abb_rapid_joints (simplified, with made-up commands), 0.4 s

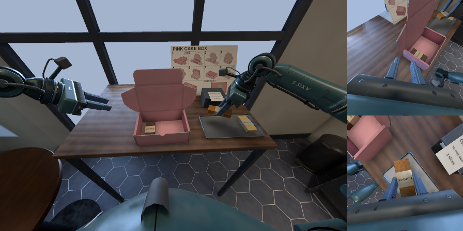R joints 77 61 -66 104 -87 85 -19, 480 -254 943, 16 28 -95, 87 -49 0, 40. L joints 107 74 -100 118 -71 45 -26, 471 197 1014, 44 -62 -65, -87 -46 -14, 30. Torso joints 326. Base. Head -6 42. Camera 112 -9 1260, 74 -8 -67, -11 -99 0
T_ROB_R: MoveAbsJ [77.2,61.0,-66.5,103.9,-87.0,85.3,-18.9], v10, fine, tool0;
T_ROB_R: g_MoveTo 39.5;
T_ROB_L: MoveAbsJ [107.5,73.6,-100.2,118.1,-71.3,45.2,-25.8], v10, fine, tool0;
T_ROB_L: g_MoveTo 30.4;
Set_torso [325.6];
Set_base [0.0,0.0,0.0];
Set_head [-6.1,42.0];

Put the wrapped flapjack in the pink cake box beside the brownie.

T_ROB_R: MoveAbsJ [80.8,49.3,-69.4,116.7,-100.2,88.9,36.4], v300, fine, tool0;
T_ROB_R: g_MoveTo 38.7;
Set_base [-0.1,0.2,0.0];
